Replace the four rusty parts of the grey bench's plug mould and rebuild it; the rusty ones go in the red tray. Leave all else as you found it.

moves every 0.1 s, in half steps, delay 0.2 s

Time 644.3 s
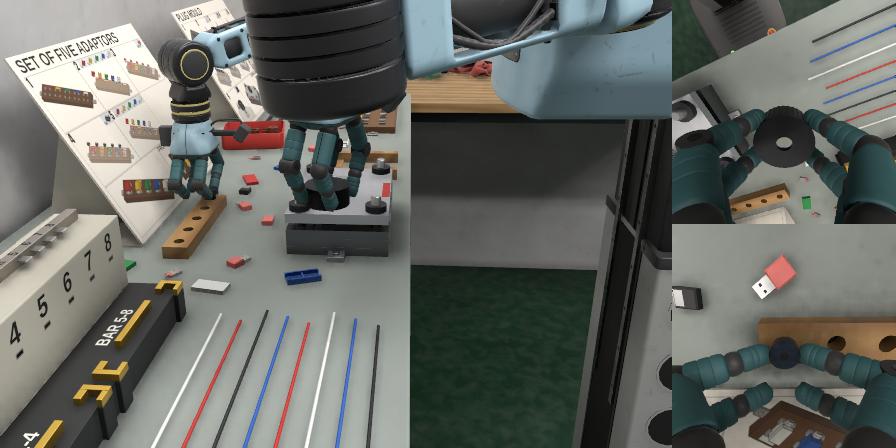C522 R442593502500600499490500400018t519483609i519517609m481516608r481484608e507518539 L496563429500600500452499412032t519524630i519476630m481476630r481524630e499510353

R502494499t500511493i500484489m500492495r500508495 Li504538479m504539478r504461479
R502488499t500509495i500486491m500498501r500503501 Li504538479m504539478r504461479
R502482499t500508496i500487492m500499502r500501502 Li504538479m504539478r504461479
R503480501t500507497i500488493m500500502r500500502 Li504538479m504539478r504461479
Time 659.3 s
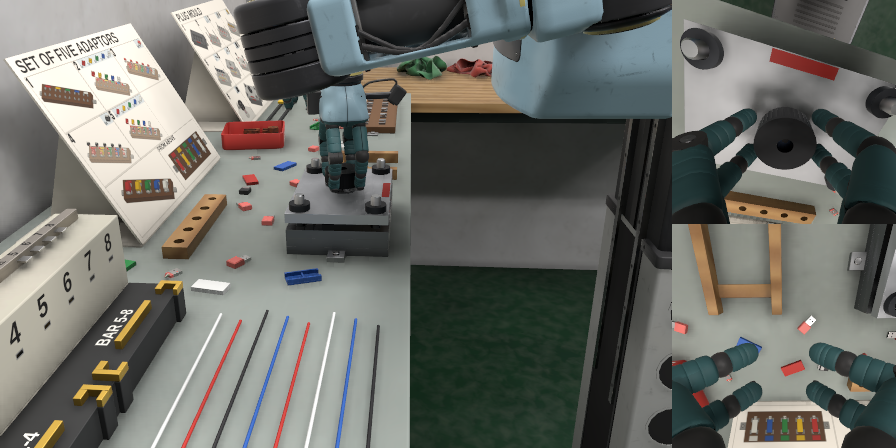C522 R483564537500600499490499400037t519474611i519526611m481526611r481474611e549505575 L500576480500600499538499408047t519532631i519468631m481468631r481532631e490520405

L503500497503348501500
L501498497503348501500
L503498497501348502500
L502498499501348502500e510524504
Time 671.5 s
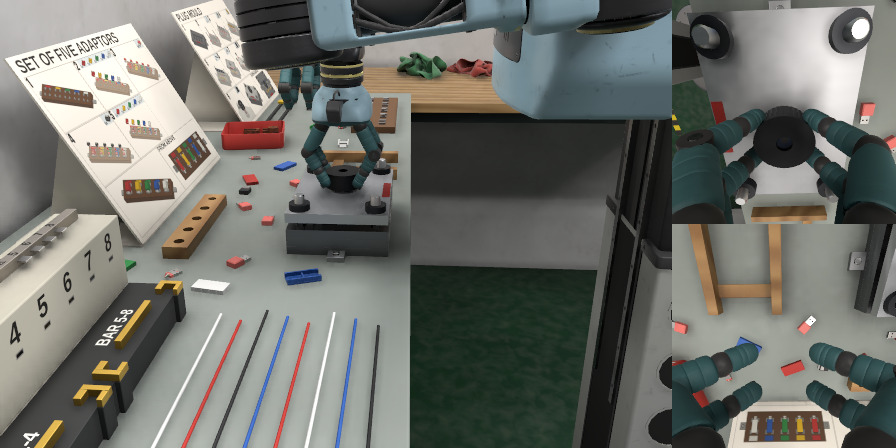C522 R483564537500600499490499400037t519474611i519526611m481526611r481474611e549505575 L501576480500600500407500536031t519523629i519476630m481477630r481524630e489512405

L501498497500654500500i501539478m501539478r501459477
L501498497500626500500t499487496i501522492m501522492r501477492e499484503
L501498497501578502500t500499500i500501500m500499500r500501500
L502498499501534502500t500502500i500498500m500498500r500502500
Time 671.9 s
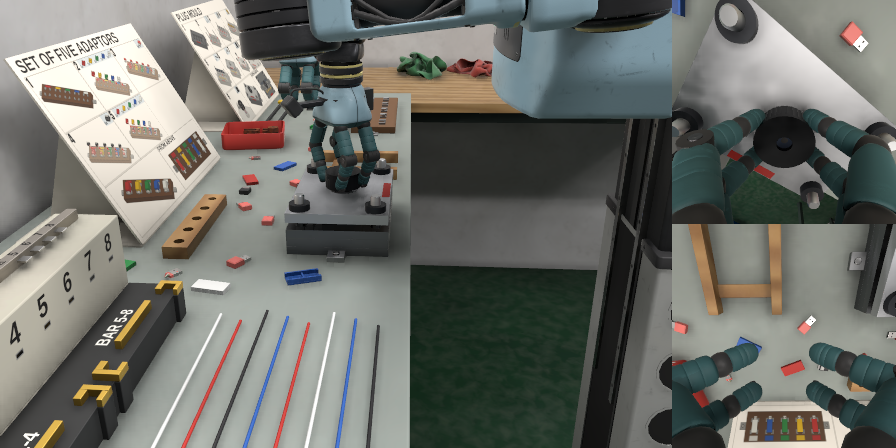C522 R483564538500600499490499400037t519474611i519526611m481526611r481474611e549505575 L500576480501600500469501595031t519523629i519476630m481477630r481524630e489510406

Lt500504500i500496500m500496500r500504500
Lt500504500i500496500m500496500r500504500
L501498497r500503500
hold
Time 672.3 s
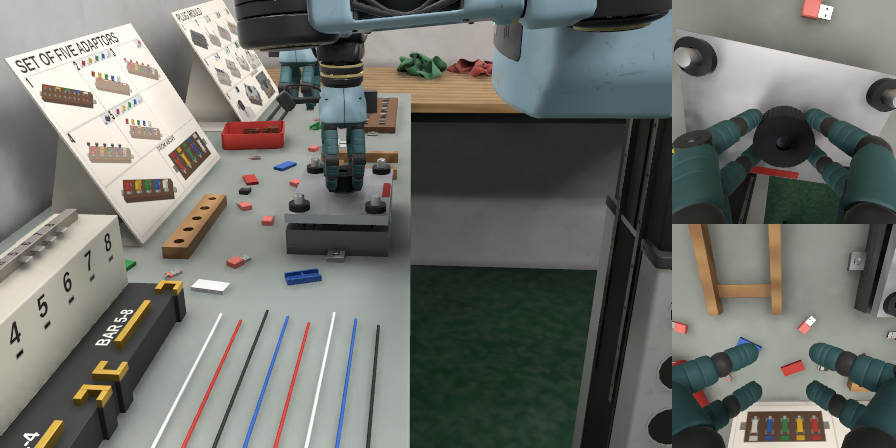C522 R483564537500600499490499400037t519474611i519526611m481526611r481474611e549505575 L500576480500600500492500600038t519527630i519472630m481473631r481528631e488509406

Lm500498500
L501498497500474500500t499502500i500498500r500501500
L501500497500426500500t499502500m500498500r500502500
L501500497500384500500t499502501
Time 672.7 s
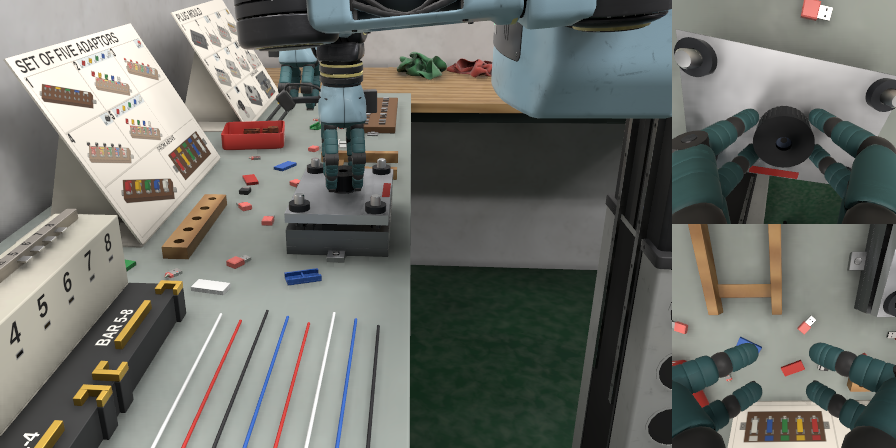C522 R483564537500600499490499400037t519474611i519526611m481526611r481474611e549505575 L500576480500600500490500599043t519529630i519470630m481470631r481530631e488509406

L502500499501358502500t500502501
L504498499501350502500i500499501
L504498499501348502500e501512497
L503500497500348500500
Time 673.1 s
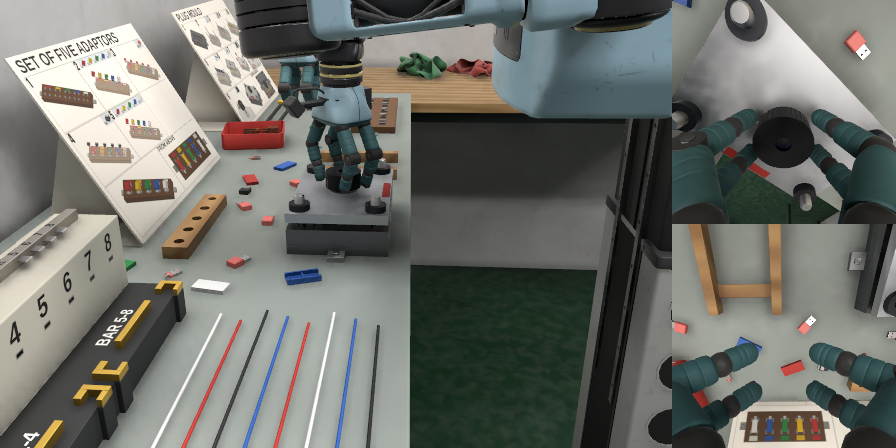C522 R483564537500600499490499400037t519474611i519526611m481526611r481474611e549505575 L500576480500600500426500567047t519532631i519469631m481469630r481532631e489511406

L501500497500348500500
L501498497500346500500m500499501e502510499
L501498497501346502500
L501500497501346502500
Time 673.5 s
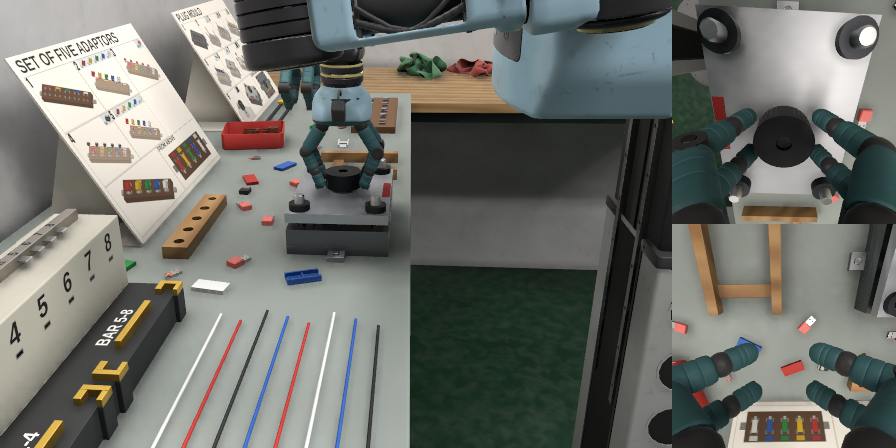C522 R483564537500600499490499400037t519474611i519526611m481526611r481474611e549505575 L500576480500600500401500485048t519532631i519468631m481469631r481532631e489513405

L502500499501348502500
L502500499500348500500
L501498497500348500500e503514501
L501498497503348501500
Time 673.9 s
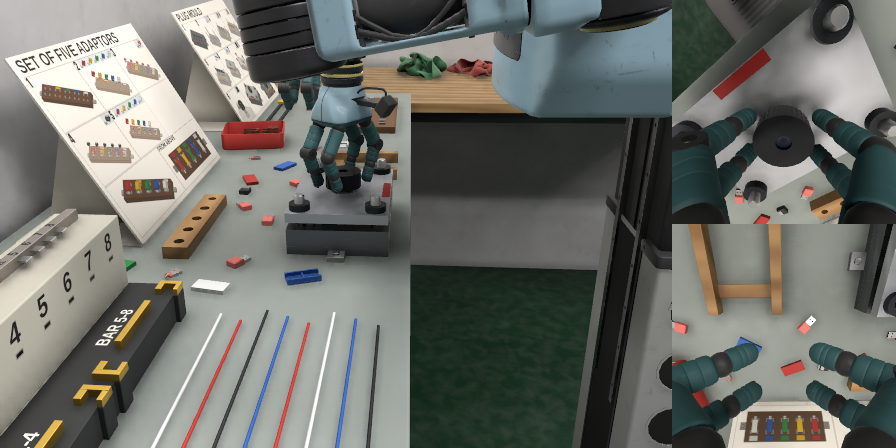C522 R483564537500600499490499400037t519474611i519526611m481526611r481474611e549505575 L500576480500600499450499414048t519532631i519468631m481468631r481532631e490516405

L503498497501348502500
L503500497501348502500
L501500497501346502500
L501500497501346502500e506522500
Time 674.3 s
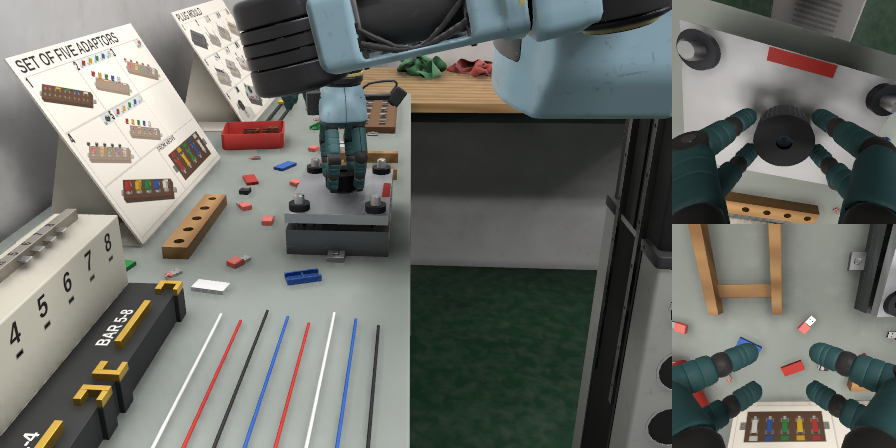C522 R483564537500600499490499400037t519474611i519526611m481526611r481474611e549505575 L500576480500600499535500406048t519532631i519468631m481468631r481532631e490519405

L502498499503346501500
L504500499503348501500
L503500497501348502500
L503500497500348500500e509524501
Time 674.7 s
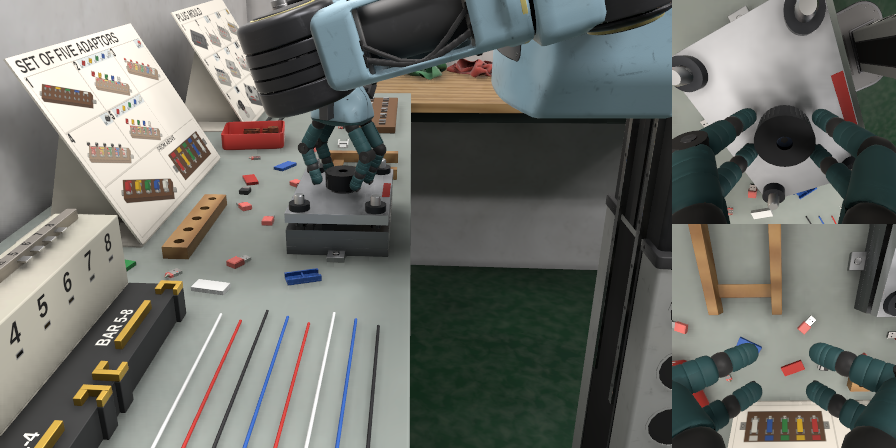C522 R483564537500600499490499400037t519474611i519526611m481526611r481474611e549505575 L500576480500600500595500469048t519532631i519468631m481468631r481532631e491523405

L501498497500348500500
L502498499501348502500
L502500499501348502500
L503500497501374502500
